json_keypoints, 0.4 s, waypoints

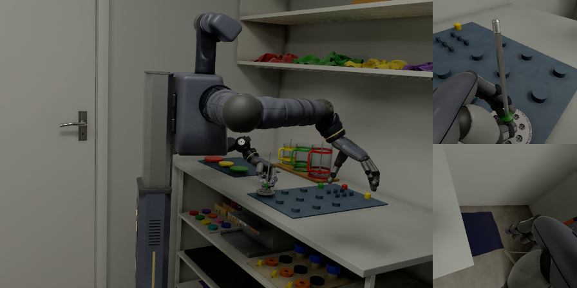R 399 -440 240, 0 0 -100, 87 -50 0, 96, tips 15 -12 123, 21 106 124, 4 106 125, -13 107 122, -28 104 102. L 375 184 55, -14 -60 -78, -97 26 -3, 9, tips 15 -35 124, 23 -58 125, 7 -59 125, -10 -43 56, -22 -42 51. Base. Camera -263 -1557 565, 23 96 -19, 97 -22 5
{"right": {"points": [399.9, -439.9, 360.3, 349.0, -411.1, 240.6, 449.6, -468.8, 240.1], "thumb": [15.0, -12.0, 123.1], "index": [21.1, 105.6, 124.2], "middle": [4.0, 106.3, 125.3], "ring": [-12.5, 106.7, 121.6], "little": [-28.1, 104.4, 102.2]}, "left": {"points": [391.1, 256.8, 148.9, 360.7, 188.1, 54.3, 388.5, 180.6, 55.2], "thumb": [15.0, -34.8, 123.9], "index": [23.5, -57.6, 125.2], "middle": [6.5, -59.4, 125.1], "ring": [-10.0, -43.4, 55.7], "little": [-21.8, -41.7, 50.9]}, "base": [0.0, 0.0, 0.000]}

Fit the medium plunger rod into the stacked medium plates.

{"right": {"points": [399.7, -440.2, 360.4, 348.9, -411.4, 240.6, 449.5, -469.1, 240.2]}, "left": {"points": [390.6, 257.1, 151.8, 364.4, 187.2, 57.3, 383.7, 182.0, 57.9], "thumb": [13.9, -44.9, 120.8], "index": [23.5, -53.6, 124.2], "middle": [5.5, -52.5, 122.1], "ring": [-10.2, -43.7, 55.5], "little": [-21.3, -41.3, 50.8]}, "base": [0.0, 0.1, 0.000]}
